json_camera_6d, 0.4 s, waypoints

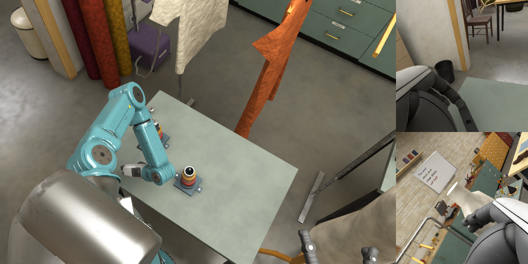R 225 184 495, 20 -85 49, 95 29 11, 96, tips 15 -12 123, 21 106 124, 4 106 125. L -258 139 1238, -17 -1 99, 98 -13 16, 32, tips 16 -14 125, 15 -77 125, 6 -45 62. Base. Camera 1247, 8 -48 -87
{"right": {"position": [0.225, 0.184, 0.495], "rotation": [0.229, -0.442, -0.867, 0.952, 0.286, 0.106], "gripper": 0.096, "thumb": [0.015, -0.012, 0.123], "index": [0.021, 0.106, 0.124], "middle": [0.004, 0.106, 0.125]}, "left": {"position": [-0.258, 0.139, 1.238], "rotation": [-0.125, -0.992, -0.035, 0.978, -0.129, 0.163], "gripper": 0.032, "thumb": [0.016, -0.014, 0.125], "index": [0.015, -0.077, 0.125], "middle": [0.006, -0.045, 0.062]}, "base": [0.000, 0.000, 0.000]}

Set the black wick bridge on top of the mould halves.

{"right": {"position": [0.225, 0.184, 0.495], "rotation": [0.229, -0.442, -0.867, 0.952, 0.286, 0.106], "gripper": 0.096, "thumb": [0.015, -0.012, 0.123], "index": [0.021, 0.106, 0.124], "middle": [0.004, 0.106, 0.125]}, "left": {"position": [-0.217, 0.134, 1.218], "rotation": [-0.475, -0.869, -0.137, 0.799, -0.491, 0.346], "gripper": 0.018, "thumb": [0.017, -0.029, 0.123], "index": [0.017, -0.063, 0.123], "middle": [0.006, -0.045, 0.062]}, "base": [0.000, 0.000, 0.000]}
